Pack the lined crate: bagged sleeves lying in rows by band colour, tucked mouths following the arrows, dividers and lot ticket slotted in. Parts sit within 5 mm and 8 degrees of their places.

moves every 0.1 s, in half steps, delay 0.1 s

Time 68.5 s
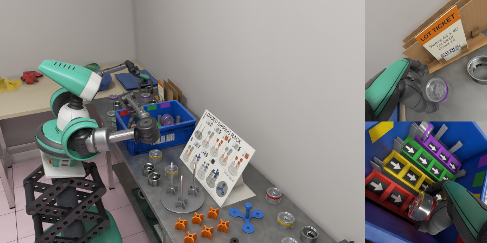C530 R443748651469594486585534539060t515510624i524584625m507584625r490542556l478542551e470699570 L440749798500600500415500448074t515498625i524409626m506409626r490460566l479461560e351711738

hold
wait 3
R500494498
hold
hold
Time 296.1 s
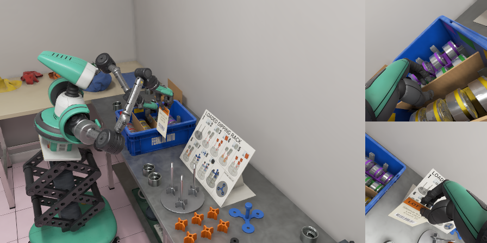C530 R486690609500600500589500545000t515540624i524551625m506552625r490543556l478542551e432701548 L465740671509599512412513455018t515469624i524437625m506436625r490460564l478461559e392675723

L502442525
L507434551500502498500e468478534
L510436574501502496500
L514448598501502494500
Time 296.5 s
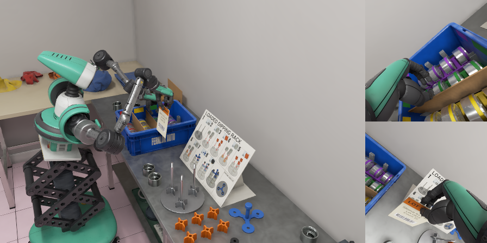C530 R486690608500600500589500545000t515540624i524551625m506552625r490543556l478542551e432701548 L467727681510599512412514456018t515470624i524437625m506436625r490460566l478461560e386671730

L517466613501502494500
L521486622502502492500e456512568
L520498626502502492500e457516562
L520504626502502492500e457522560
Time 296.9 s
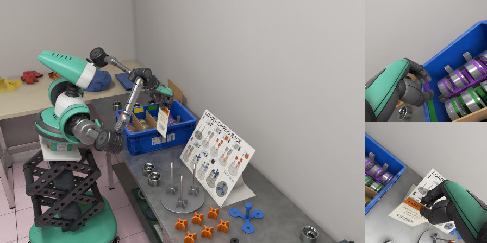C530 R486690609500600500589500545000t515540624i524551625m506552625r490543556l478542551e432701548 L472723705515598512412519457018t515470624i524437625m506436625r490460566l478461560e377673744

L520508626502502492500e461528555
L522510626502502492500e462528549
L522508628502502492500
L520506628502502492500
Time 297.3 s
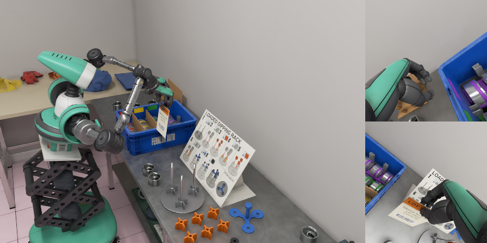C530 R486690609500600500589500545000t515540624i524551625m506552625r490543556l478542551e432701548 L477724728520597513412523459018t515470624i524437625m506436625r490460566l478461560e371678753

L520508626502502492500
L520508626502500490500e478528526
L522508626502500490500e485524519
L522508626502502492500e493526515
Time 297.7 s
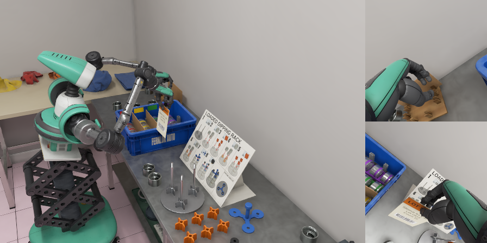C530 R486690609500600500589500545000t515540624i524551625m506552625r490543556l478542551e432701548 L482726755526596513413529460018t515470624i524437625m506436625r490460566l478461560e366685760

L525508625501502494500
L527514625501500494500
L530512620501500494500
L525518604
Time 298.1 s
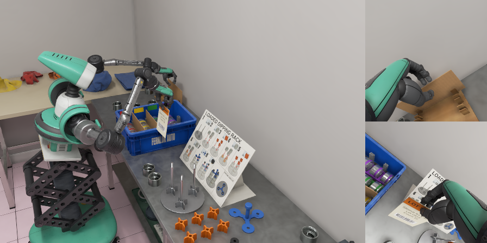C530 R486689609500600500589500545000t515540624i524551625m506552625r490543556l478542551e432701549 L489729784530595513414532461018t515470624i524437625m506436625r490460566l478461560e369693762

L520518583503500497500
L514516555
L510512529
L504506509500500498500
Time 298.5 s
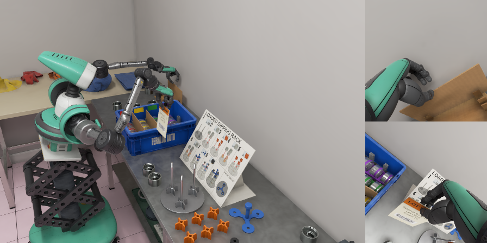C530 R486690609500600500589500545000t515540624i524551625m506552625r490543556l478542551e432701549 L492732797531594514414534461018t515470624i524437625m506436625r490460566l478461560e374699761

hold
hold
hold
L500500500
L500504500
